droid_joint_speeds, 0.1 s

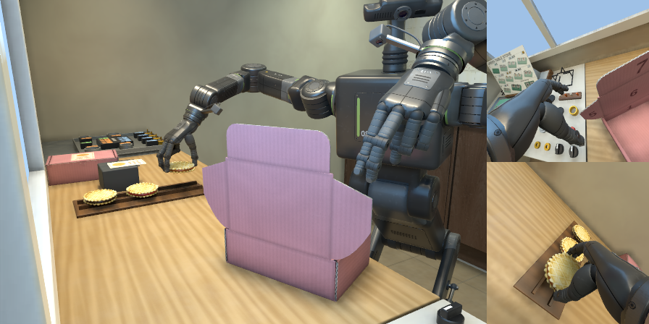R joints 60 110 -62 119 77 -48 35, 367 -513 928, 0 0 -100, 97 -25 0, 82, tips 15 -1 125, 24 96 126, 6 96 125, -10 42 59, -21 41 54. L joints 99 43 -67 91 70 -80 51, 599 187 1084, 7 -20 -98, -100 -2 -7, 96, tips 15 12 123, 24 -106 124, 7 -106 126, -10 -40 67, -22 -39 60. Torso joints 235. Base. Camera 1127 376 1223, -74 -62 -24, -64 77 -3

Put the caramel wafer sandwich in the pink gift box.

[0.00, 0.00, 0.00, 0.00, 0.00, 0.00, 0.00, 0.30, 0.000, 0.000, 0.000, 0.000, 0.000, 0.000, 0.000, 0.000, 0.000, 0.000, 0.000, 0.000, 0.000, 0.000, 0.000, 0.00, 0.00, 0.00, 0.00, 0.00, 0.00, 0.00, 0.00, 0.000, 0.000, 0.000, 0.000, 0.000, 0.000, 0.000, 0.000, 0.000, 0.000, 0.000, 0.000, 0.000, 0.000, 0.000, 0.000, 0.000, 0.000, 0.00]
